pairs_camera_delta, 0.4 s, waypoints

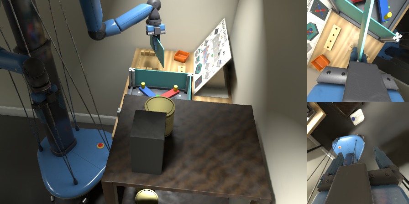R -422 45 1184, 10 78 62, -55 56 -62, 94. L 19 -297 1540, 7 92 38, -97 16 -19, 8. Base. Camera 1043, 2 -73 -69

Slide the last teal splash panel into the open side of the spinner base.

R: position x=+0 y=+0 z=+0 rotation rx=+0.0 ry=+0.0 rz=+0.0 | L: position x=-75 y=+79 z=-122 rotation rx=-5.5 ry=+7.5 rz=+5.7 grip=-8
